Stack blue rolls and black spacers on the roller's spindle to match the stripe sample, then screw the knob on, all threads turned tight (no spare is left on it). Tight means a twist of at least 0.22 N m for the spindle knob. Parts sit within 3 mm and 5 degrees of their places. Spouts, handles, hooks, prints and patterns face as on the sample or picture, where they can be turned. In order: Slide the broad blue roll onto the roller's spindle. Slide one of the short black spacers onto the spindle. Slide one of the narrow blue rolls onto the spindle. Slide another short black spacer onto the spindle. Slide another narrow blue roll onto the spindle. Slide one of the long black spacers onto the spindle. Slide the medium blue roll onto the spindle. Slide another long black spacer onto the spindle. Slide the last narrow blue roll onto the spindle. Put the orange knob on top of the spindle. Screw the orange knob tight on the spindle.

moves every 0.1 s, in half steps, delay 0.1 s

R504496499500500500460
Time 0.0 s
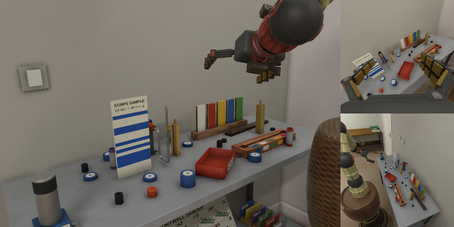C515 R543519432483539590597522509132e615416409

R501504502498498499460
R495514504494494495460
R488532508491488492500
R480552510488480487500
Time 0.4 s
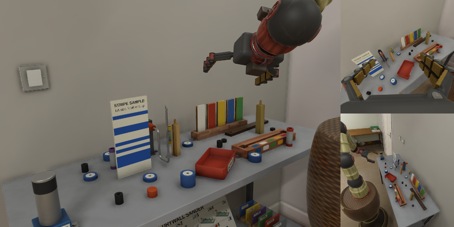C515 R541523433480543588597519512126e614416410

R477564513482476482460
R477566513480474481460
R476566511480474481460
R474566512480474483460
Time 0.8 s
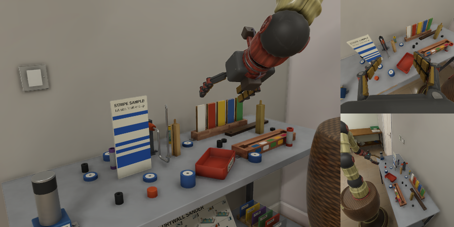C515 R536536435473555579596510526096e613416412

R474566512480474483466
R474566512480474483500
R476566511480474483500
R476566511480474483500
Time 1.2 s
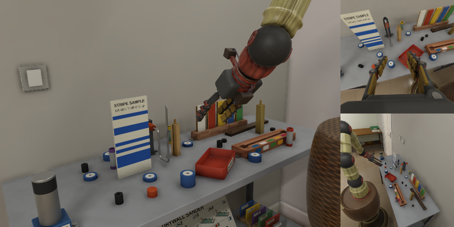C515 R529553438467571563589501545057e608418416

R476566511480474483500
R476566511480474483500
R477566513480474483500
R477566513478474484500
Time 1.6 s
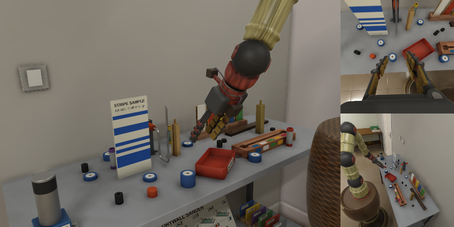C515 R523566440467581548581498559057e602421419

R476564511478474484500
R478564511481474485500
R480558510483476486500
R486548509484480488500
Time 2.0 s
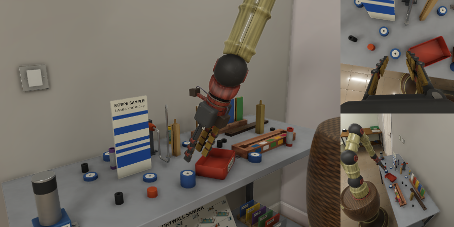C515 R517583443471592528566498575057e587427427

R490532507487486491500
R497520505493490496500
R501508502498494499500
hold
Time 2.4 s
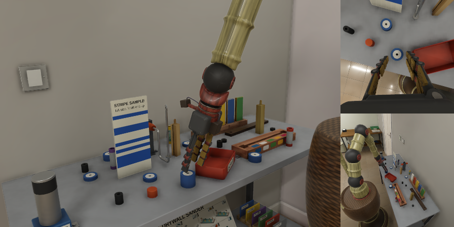C515 R515588444474594520560500580057e581429431

hold
R502498499
hold
R501506502
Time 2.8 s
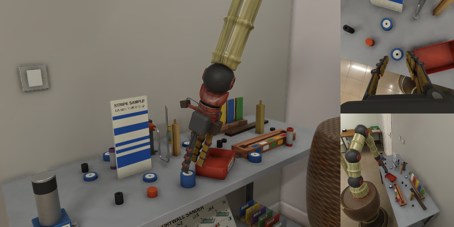C515 R515589444474594520560500580057e581429431

R499516504
R495528506
R492536507
R494534506
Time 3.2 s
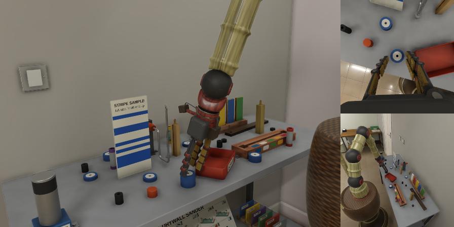C515 R513595446474595520560500580057e577435432

R497520505500500500484
R501506502
R502500499
R502498499
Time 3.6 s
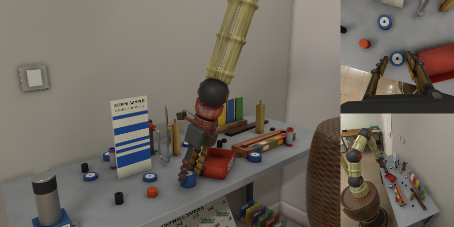C515 R512598446474595520560500580057e575437432

hold
hold
hold
hold
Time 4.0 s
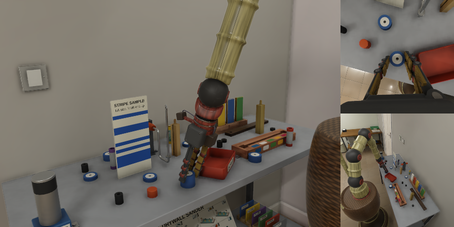C515 R512598446474595520560500580046e575438432

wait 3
R506498500
R508496500
hold
hold
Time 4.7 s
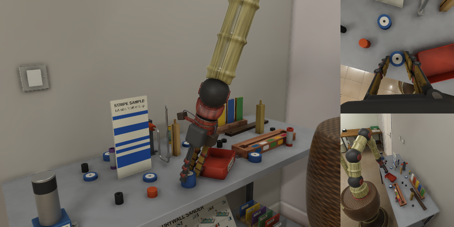C515 R513598446474595520560500580046e575437432

hold
R502484501
R502468501
R502442508
R500422515
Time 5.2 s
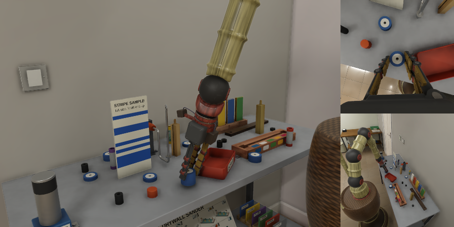C515 R513594446474595520560500580046e578432432

R497406524500502500500
R495400533
R493398538499504498500
R492398542499506498500
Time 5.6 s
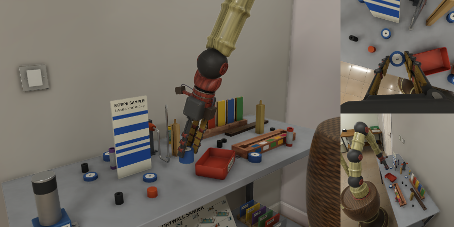C515 R511576451473594520560500580046e585422434

R489400547500506500500
R488402550500504500500
R488406550500504500500
R488410550500506500500
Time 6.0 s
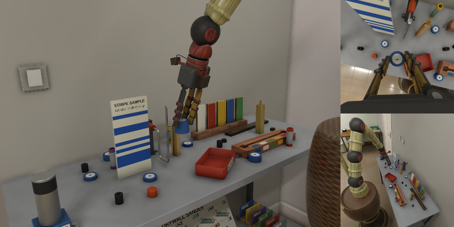C515 R508553463475595520563500577046e601412438

R489422545500506500500
R489434539502504499500
R493454531502504499500
R495470525
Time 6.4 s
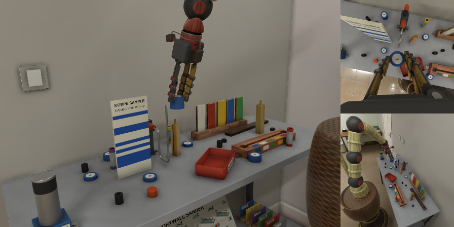C515 R505538472476595521566500575046e606410439

R499486517501502502500
R503498510
R503502503
R504500499
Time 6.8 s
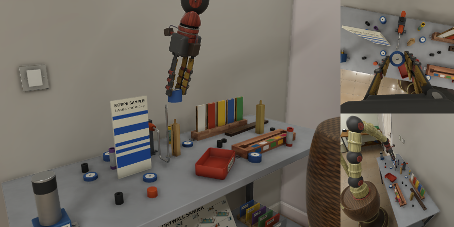C515 R505536475476595522567500574046e606410440

hold
hold
hold
R492496509
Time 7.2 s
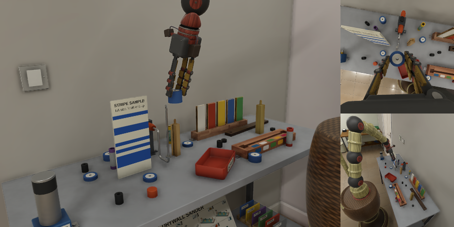C515 R505536475476595522567500574046e606410440

R482496518
R476498524
R474498525500502500500
R479502521
